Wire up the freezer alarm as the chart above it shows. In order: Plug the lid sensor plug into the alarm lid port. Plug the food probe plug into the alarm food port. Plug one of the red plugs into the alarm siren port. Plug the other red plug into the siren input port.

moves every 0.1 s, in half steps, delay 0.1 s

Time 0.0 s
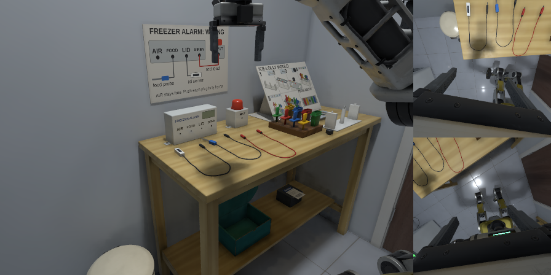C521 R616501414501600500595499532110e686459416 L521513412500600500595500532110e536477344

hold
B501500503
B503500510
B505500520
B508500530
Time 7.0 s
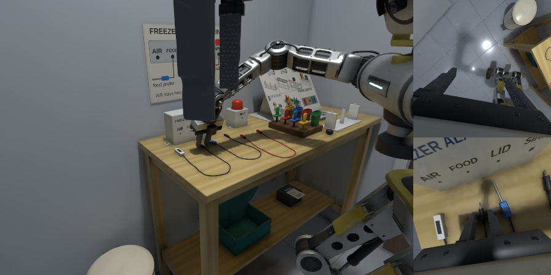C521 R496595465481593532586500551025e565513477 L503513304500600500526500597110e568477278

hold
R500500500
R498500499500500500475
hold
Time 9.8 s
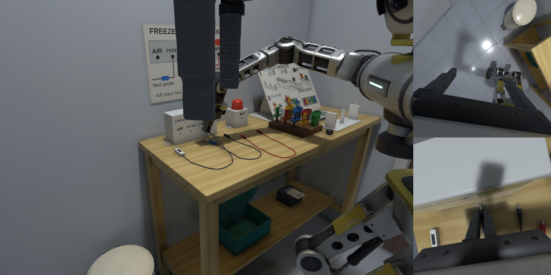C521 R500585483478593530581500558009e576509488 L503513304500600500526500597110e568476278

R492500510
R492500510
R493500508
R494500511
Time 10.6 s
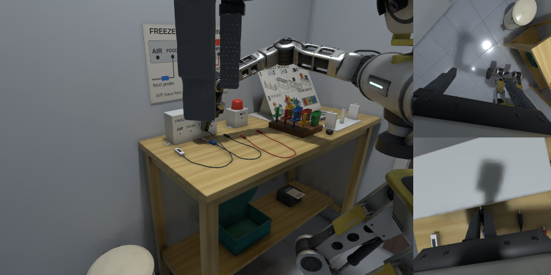C521 R498585485478593530581500559009e576511488 L503513304500600500526500597110e568476278

R487500519
R486500521
R490500518
R490500516
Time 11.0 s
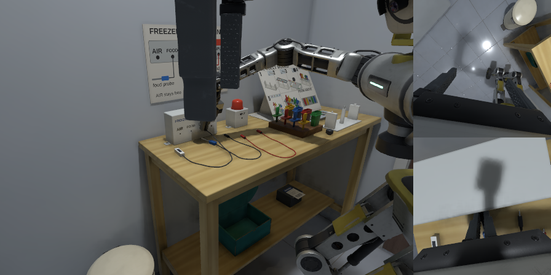C521 R497585487479593529581500559009e575511488 L503513303500600500526500597110e568476278

hold
hold
R495500509
R499500504
R502500501
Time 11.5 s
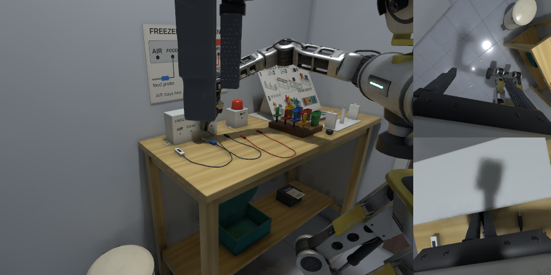C521 R497585487479593530581500559009e575511488 L503513304500600500526500597110e568476278

R503500497
hold
hold
R503500499500500500516
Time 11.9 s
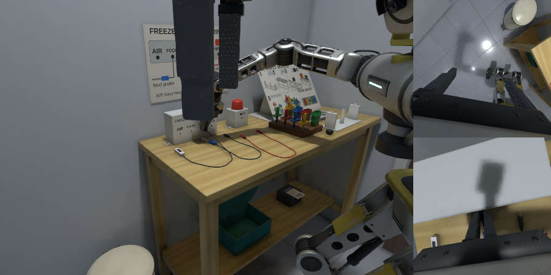C521 R497585487478593531581500559009e576511488 L503513304500600500526500597110e568476278

R502500501
hold
hold
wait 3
R504482495
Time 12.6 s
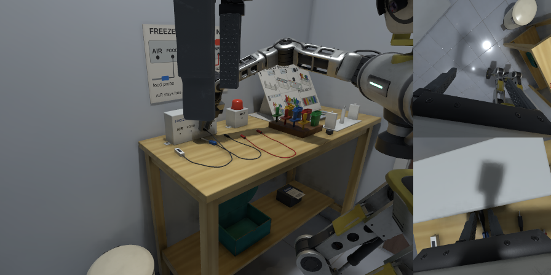C521 R498585487478593531581500559025e576511488 L503513304500600500526500597110e568476278

R514466490
R535460491
R558468497498502499500
R574488507499504497500
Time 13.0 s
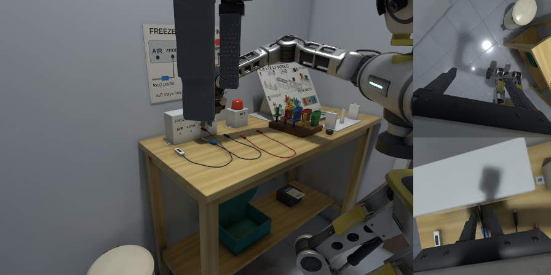C521 R501580485477592531581500559025e579507490 L503513304500600500526500597110e568476278

R580508513501504498500e561506543
R573518515500504500500
R561514515
R545510509e537514521
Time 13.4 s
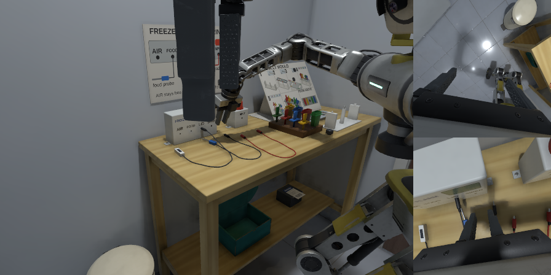C521 R517580487478593531582500557025e592507499 L503513304500600500526500597110e568477278

R533510507501502498500e529522519
R520506505
hold
hold
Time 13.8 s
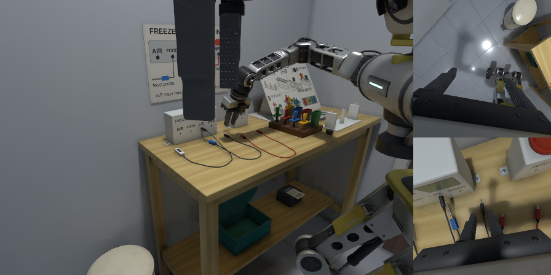C521 R525581489479593531583500556025e598511502 L503513304500600500526500597110e568476278

hold
R497518503500502500500
R495534507500504500500
R493544508500504500500
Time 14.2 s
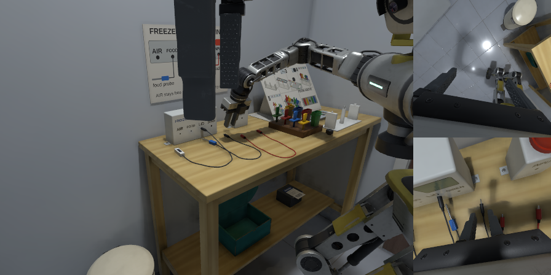C521 R524584489479593531584500555025e598511502 L503513304500600500526500597110e568476278

R492542510500504500500
R493538508500504500500
R494530506500504500500
R496524505500504500500
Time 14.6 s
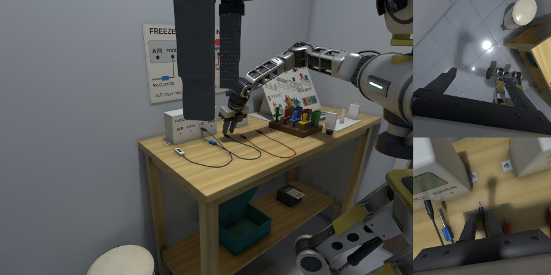C521 R523592491481593532585500552025e595514502 L503513304500600500526500597110e568476278

R497516503
R499510502
hold
R500500500
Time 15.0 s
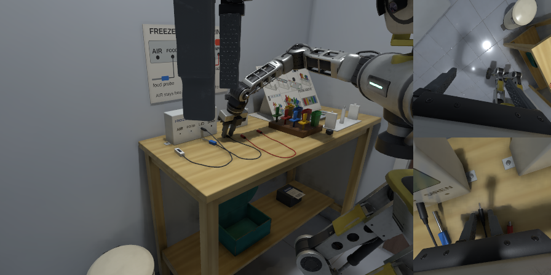C521 R522595492481593532586500551025e593516501 L503513304500600500526500597110e568476278

hold
R500498500500500500475
hold
R500500500
hold
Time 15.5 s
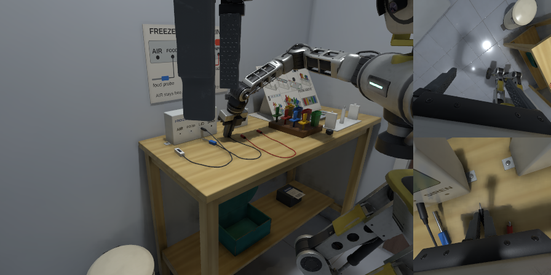C521 R522595492481593532586500551009e593516501 L503513304500600500526500597110e568476278

hold
hold
R501480498
R497456497
R483434483500498500500
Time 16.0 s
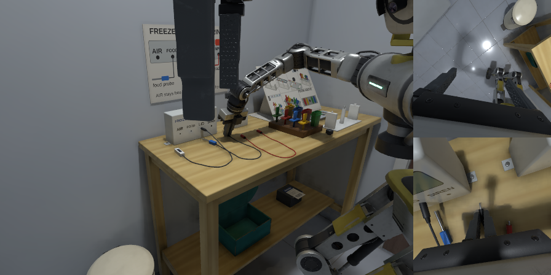C521 R522592492481593532586500551009e594516501 L503513304500600500526500597110e568477278

R467428467
R449438446500496500500
R435456431500494500500e435474454
R427476424500492500500e426484445
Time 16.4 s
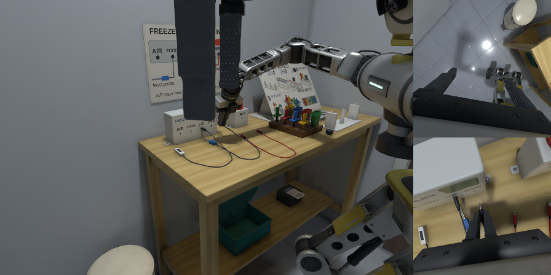C521 R514579483480593532585500553009e589510498 L503513304500600500526500597110e568476278

R423488422499492502500e426492438
R423506435499492502500
R426518457500494500500
R439530492500496500500
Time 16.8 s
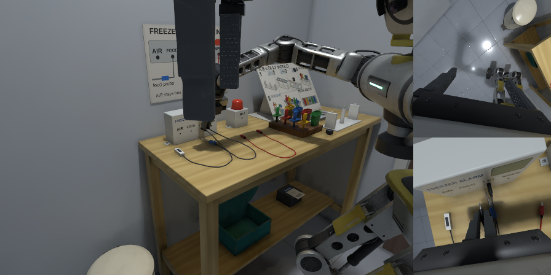C521 R498578469479593531582500558009e574508485 L503513304500600500526500597110e568477278

R457536519
R472532531
R483522526
R491512514
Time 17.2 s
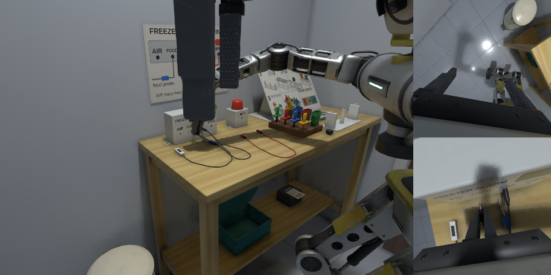C521 R489584472479593530581500558009e567514479 L503513304500600500526500597110e568477278

hold
hold
hold
R501500503
R504500506
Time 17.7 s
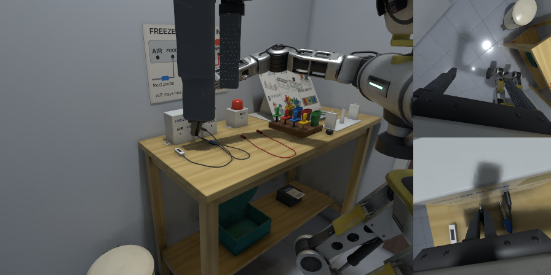C521 R489585473478593530581500559009e566516479 L503513304500600500526500597110e568477278

R506500508
R505500510
R504500512
R500500511
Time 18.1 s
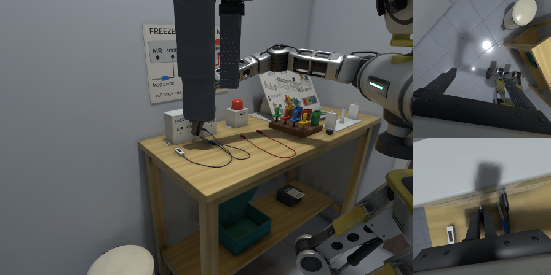C521 R490585475478593530581500559009e567516480 L503513304500600500526500597110e568477278

R495500509
R493500508
R493500508
R493500508
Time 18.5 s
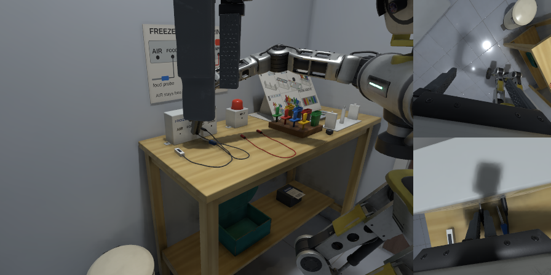C521 R489585477478593530581500559009e568516481 L503513304500600500526500597110e568477278

R494500513
R492500512
R490500516501500503500
R491500514
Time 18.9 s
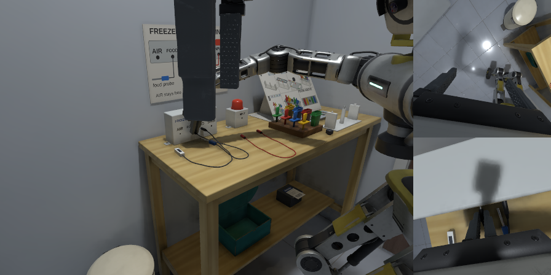C521 R488585478479593530581500559009e567517480 L503513304500600500526500597110e568477278

R490500518
R487500519
R486500523
hold
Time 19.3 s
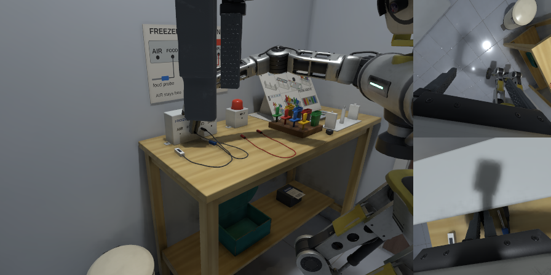C521 R487585479479593529581500559009e567517480 L503513304500600500526500597110e568477278

hold
hold
R495500509
R499500504
R502500501
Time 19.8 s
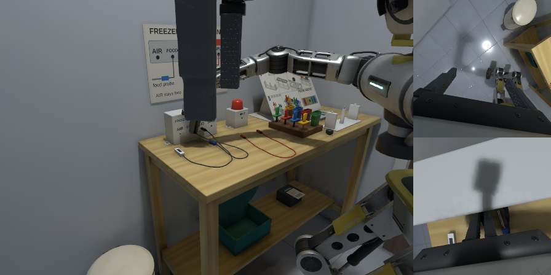C521 R487585479479593529581500559009e567517480 L503513304500600500526500597110e568477278

R503500497
hold
hold
R503498499501500498516
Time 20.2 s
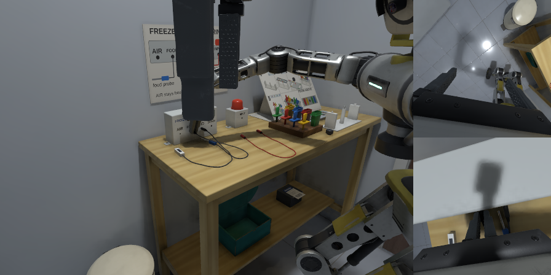C521 R487586479477593530581501559009e567517480 L503513304500600500526500597110e568477278

R502498501
R499500502
hold
hold
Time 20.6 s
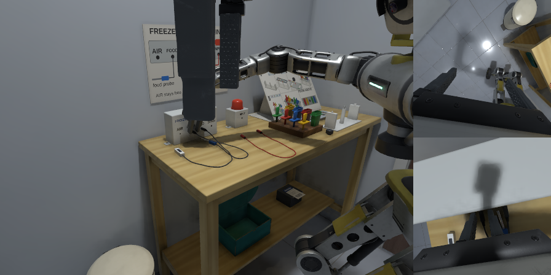C521 R487585479478593531581500559025e567517480 L503513304500600500526500597110e568477278

hold
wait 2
R506478494
R517458489
R543450492499504502500
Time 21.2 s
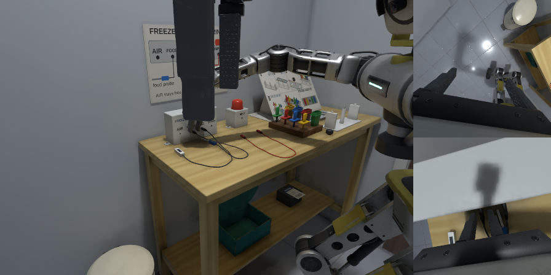C521 R488583478478593531581500559025e567516480 L503513304500600500526500597110e568477278

R570456499500508500500
R592470511498510499500
R602486518498510499500
R607496522501512498500e578484555
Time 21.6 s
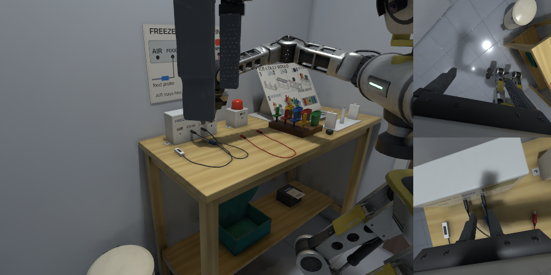C521 R503575479479593531584501555025e577509489 L503513304500600500526500597110e568477278

R607498522501512498500e578488548
R605506522501512498500
R601518520499510497500
R587526518499510497500
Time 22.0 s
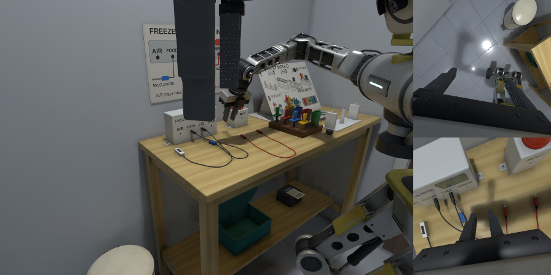C521 R526575483481593533588501548025e594507500 L503513304500600500526500597110e568476278

R571530514500508500500
R554526510500506500500
R540520507501504498500
R521512505
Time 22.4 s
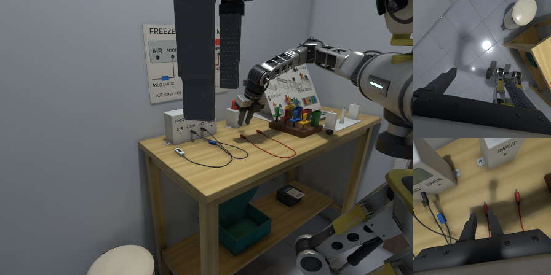C521 R540580486483593533590501543025e607511505 L503513304500600500526500597110e568476278

hold
hold
hold
R496516505500504500500
R493532508500508500500
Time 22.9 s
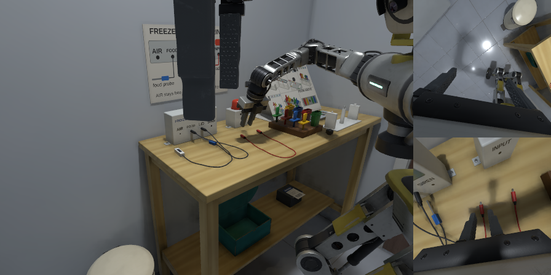C521 R541582486484593534590500543025e608512506 L503513304500600500526500597110e568476278

R490542509500508500500
R491540507500506500500e485522499
R496538505500504500500
R499532504
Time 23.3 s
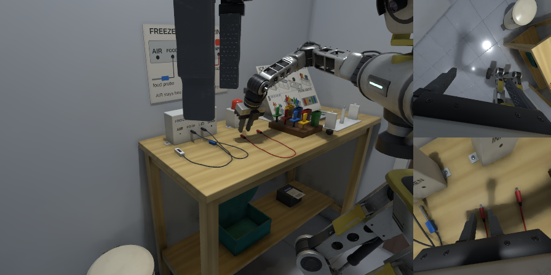C521 R540589488486593535593500538025e605515506 L503513304500600500526500597110e568476278

R499524502
R500518500
hold
hold
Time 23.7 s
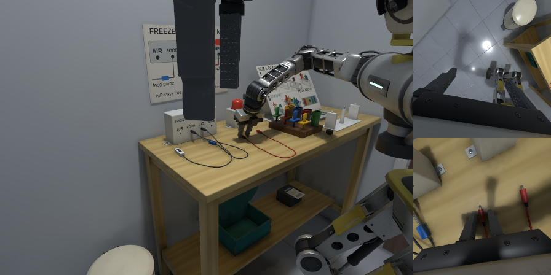C521 R539595488486593535593500537025e604518505 L503513304500600500526500597110e568476278

hold
R500500500500500500475
hold
hold
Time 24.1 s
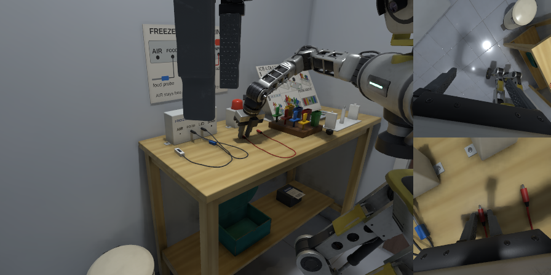C521 R539595488486593535593500537011e604518505 L503513304500600500526500597110e568476278

hold
hold
hold
R498484499
R492466497
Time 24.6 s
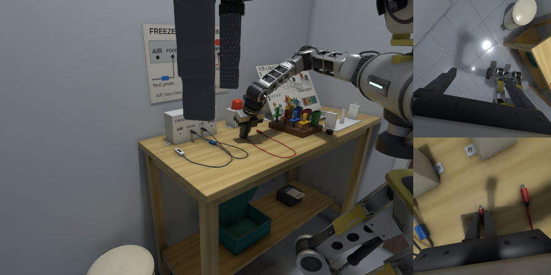C521 R540595488486593535593500537010e604518505 L503513304500600500526500597110e568476278

R473456493500492500500
R450458487500486500500
R427468479500480500500
R414480474499476502500
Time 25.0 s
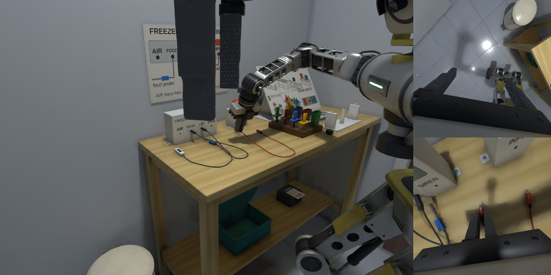C521 R532586486484593534590500544010e601515504 L503513304500600500526500597110e568476278

R417490484499476502500
R424494499499480502500e457494477
R440500515500488500500
R455504525500494500500
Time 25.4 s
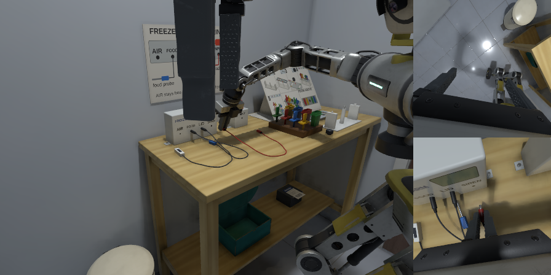C521 R515584484478593531582500557010e590513499 L503513304500600500526500597110e568476278

R472506526
R481504523
R491502514
hold
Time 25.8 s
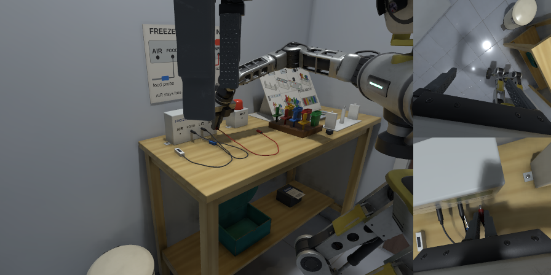C521 R509585489478593530581500558010e586515497 L503513304500600500526500597110e568476278

hold
hold
R501500503
R504500506
R506500508502500501500
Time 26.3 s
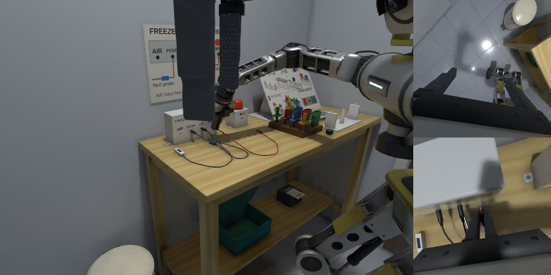C521 R509585490478593530581500558010e586515497 L503513304500600500526500597110e568476278

R505500510
R500500511
R497500509
R495502509
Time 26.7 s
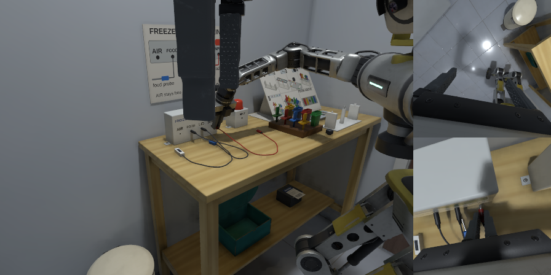C521 R510586492478593531581500558010e588515498 L503513304500600500526500597110e568476278

R493500508
R492500510
R492500512
R491500514
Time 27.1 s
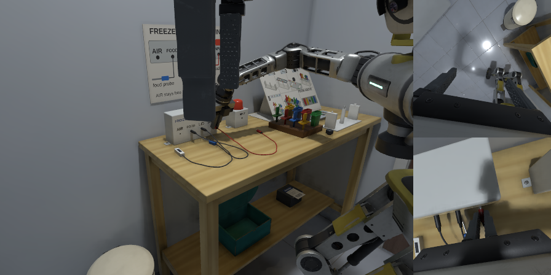C521 R509586493478593530581500559010e587515498 L503513304500600500526500597110e568476278

R490500516
R489500519
R486500521
R487500519
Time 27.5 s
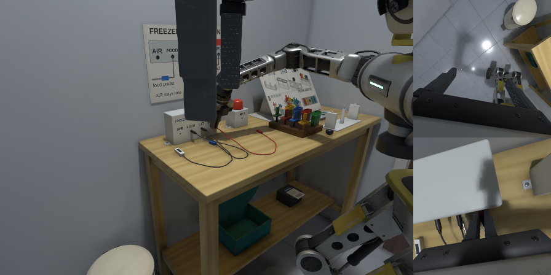C521 R508586494479593530581500559010e587515497 L503513303500600500526500597110e568476278

hold
hold
R494500511
R499500504
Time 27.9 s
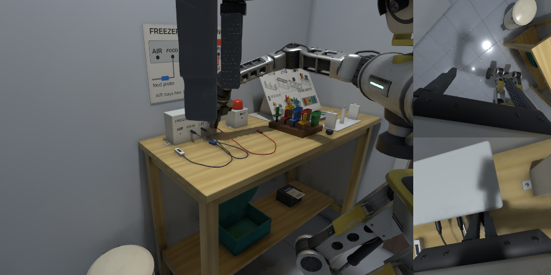C521 R508586494479593529581499559010e586516497 L504513303500600500526500597110e568476278

R502500501
R503500497
hold
hold
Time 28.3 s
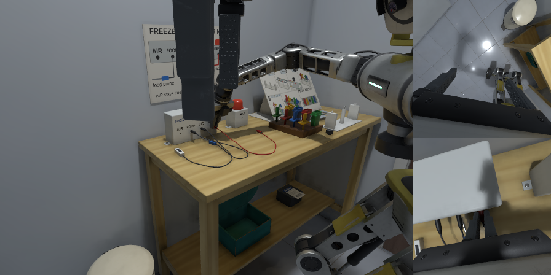C521 R508586494478592531581500558010e587515498 L503513304500600500526500597110e568476278

R502500501498500499515
hold
R499498502500500500500
hold
